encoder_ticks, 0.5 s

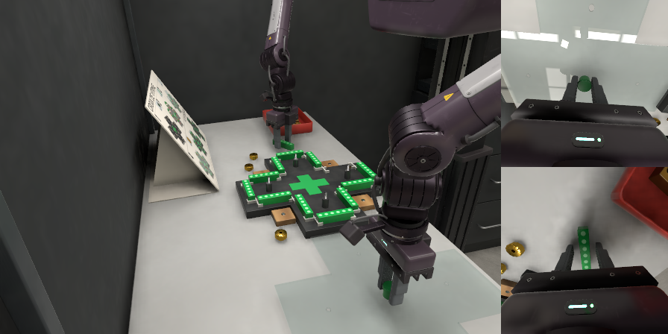R joints 59 80 -120 111 -31 -24 -1, 233 -365 16, 0 0 -100, -93 -36 0, 42. L joints 78 56 -125 97 -45 -12 -63, 385 310 39, 0 0 -100, -20 -98 0, 25. Torso joints 910. Base. Camera 747 624 511, -32 -82 -46, -92 39 -6
2716,2953,677,3309,1693,1778,2032,42,2934,2687,624,3155,1532,1909,1332,25,910,0,0,2048

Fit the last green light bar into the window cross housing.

2714,2952,677,3308,1694,1778,2032,9,2935,2689,624,3158,1529,1908,1333,0,911,0,0,2048
